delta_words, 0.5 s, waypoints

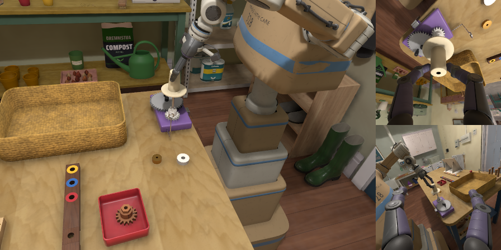R -32 292 1133, -15 7 -99, -93 33 16, 126, tips 0 -74 146, 0 74 147. L -2 435 777, -37 92 12, -29 1 -96, 27, tips 0 22 146, 0 -21 146. Base. Camera 637, 5 63 77, 100 -8 0

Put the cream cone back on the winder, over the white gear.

R right 0 tipaway 0 L down 14 tipnear 1 close 14t500486496i500520493 B501501499
